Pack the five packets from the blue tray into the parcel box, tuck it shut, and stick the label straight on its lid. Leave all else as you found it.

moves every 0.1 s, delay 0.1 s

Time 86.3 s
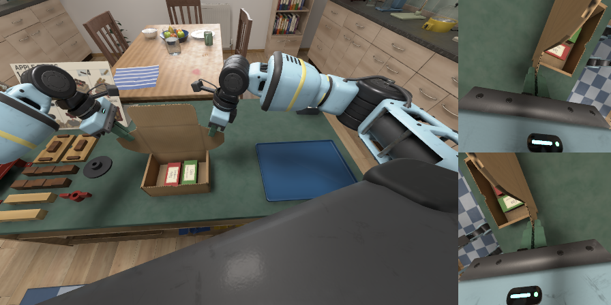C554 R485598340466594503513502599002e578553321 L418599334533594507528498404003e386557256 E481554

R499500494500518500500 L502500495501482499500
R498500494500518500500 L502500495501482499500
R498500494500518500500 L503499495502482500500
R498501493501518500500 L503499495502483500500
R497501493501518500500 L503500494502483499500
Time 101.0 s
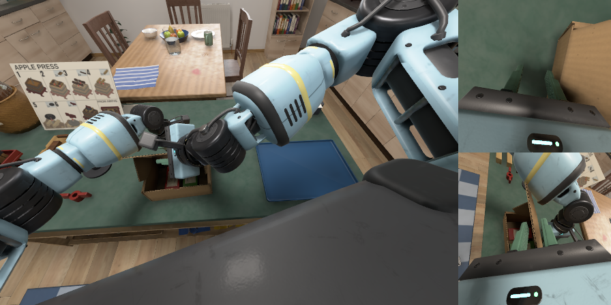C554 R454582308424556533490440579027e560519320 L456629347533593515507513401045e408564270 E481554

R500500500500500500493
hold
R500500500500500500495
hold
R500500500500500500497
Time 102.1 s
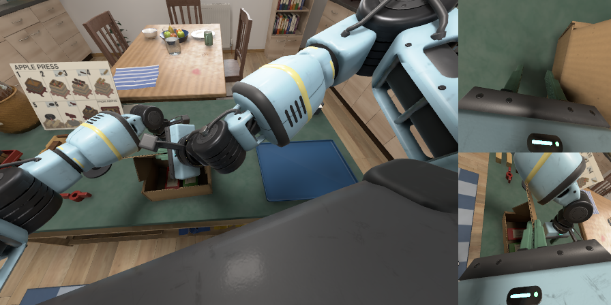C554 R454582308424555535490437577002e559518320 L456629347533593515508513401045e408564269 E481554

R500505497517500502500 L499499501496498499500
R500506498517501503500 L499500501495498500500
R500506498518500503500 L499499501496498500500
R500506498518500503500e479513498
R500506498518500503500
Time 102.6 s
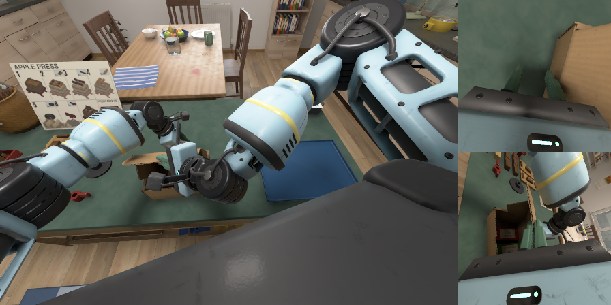C554 R455585306422538550493415552002e550526321 L456628347533594508512505401045e411563272 E481554

R500506499518500503500
R500506500518500503500
R500506500518500503500 L500500499
R500507501518500503500
R500507502518500503500e492525498
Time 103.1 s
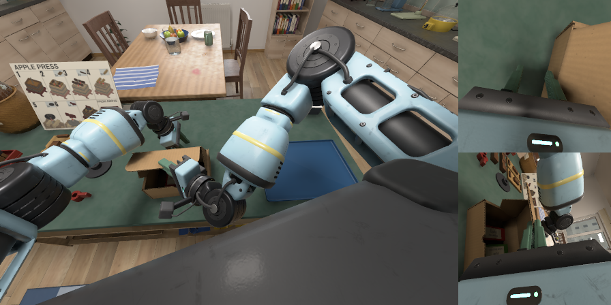C554 R455589305421515559497402521002e540534319 L455629347533594508512505401045e411563271 E481554

R500507502518501503500e497530499
R500507503518501503500e499530499 L501500499499500500500
R499507504518501503500e500529498
R499507504517500503500e502526498 L500500499
R500506504517500503500e504523498 L500499499
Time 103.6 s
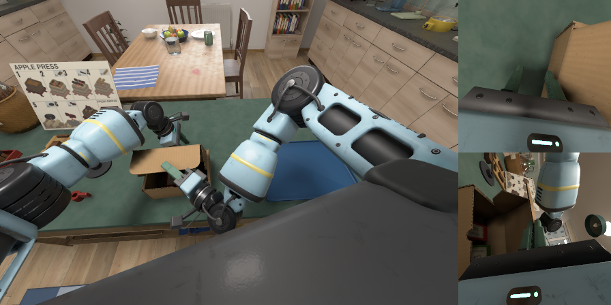C554 R455593306420491560501401487002e538549318 L455629347533594508512504401045e411563271 E481554

R500507505518500503500e504524497
R500507506518501503500e504524496 L500500499
R500507506517501503500e505522496
R500507506515501502511e506520496 L500500499
R499508506505501501500e511518498
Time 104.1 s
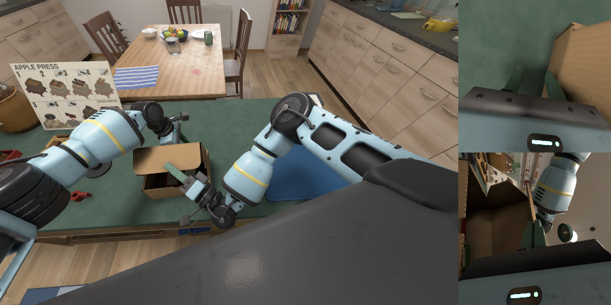C554 R454597309421468552506411456002e540561317 L455629347533594508512504401045e411563271 E481554

R499509506493501499520e516516499
R500509505487501498500e519514500
R500509504485501498509e519514500 L500500500501500500500
R500510503484500498500e520514499
R501508502482500498506e519511499
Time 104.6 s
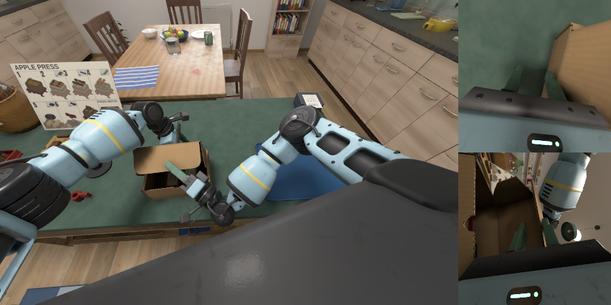C554 R454601311421475556505407464033e548569316 L455629347533594508512504401045e411563271 E481554

R501508501481500497500e514505500 L500500500501499500500
R501508500481500497504e510500501
R500506499481500498500e507497502 L500500500501500500500
R500505498481500498504
R500504498481500497500 L500500500502500500500
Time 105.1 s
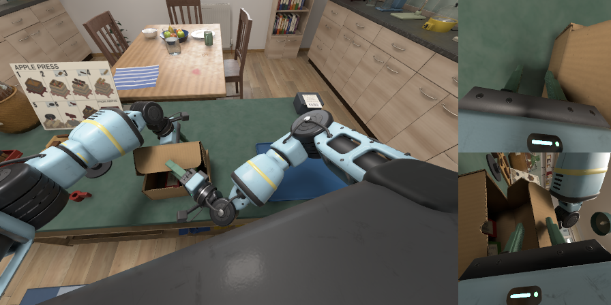C554 R454605311420498561501400497045e556572317 L455629347533594509512505401045e410563271 E481554

R501503498482500497503
R501503497482500497500e505492503 L500500500502499500500
R500503496481500497500 L500500500502499500500
R500504494481500497500 L500499500504500500500
R501504493481500498500 L500499501505500501500
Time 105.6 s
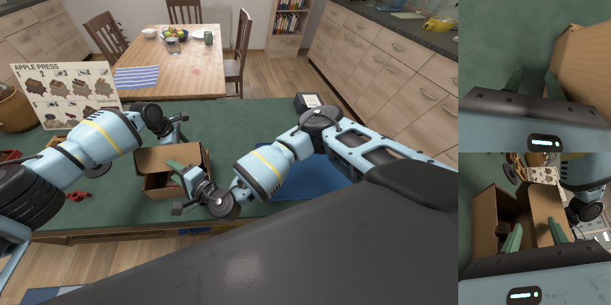C554 R454606309421522557496405531053e559569318 L456628347533594511512508401045e409563270 E481554

R501505493481500498500e504492503 L500499501505499501500
R501505492482500497500 L500499501506499500500
R501505492482500497500 L499499501507499500500
R501505492482500497500 L499498501509499501500
R501508491484500498500 L499496502513500502500
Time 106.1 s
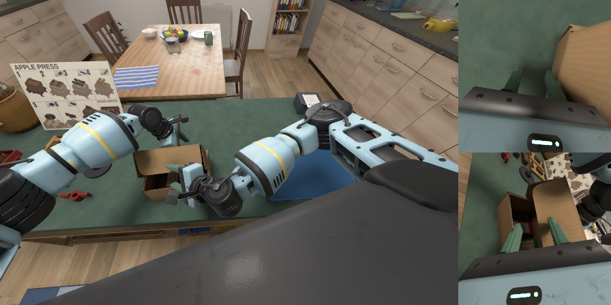C554 R455608305422544546492422561053e562566319 L456627348532593520512517402045e405564268 E481554

R501510490486500498500 L499494502515500502500
R500508494491500498500 L499496501511499501500e487498492
hold
R500501500499500500500
hold
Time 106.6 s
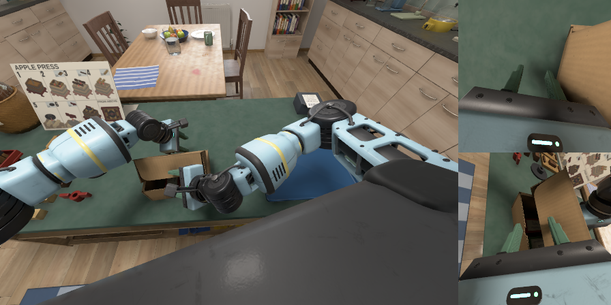C554 R455612301424554536490435576053e563566319 L455625348529588537512535407045e399563265 E481554

hold
R501507499500499500500 L499499501508499501500
R502513497500498500500e501504499 L498497502515498502500
R501516497 L498496500516499502500
R501515497 L499495500517500501500
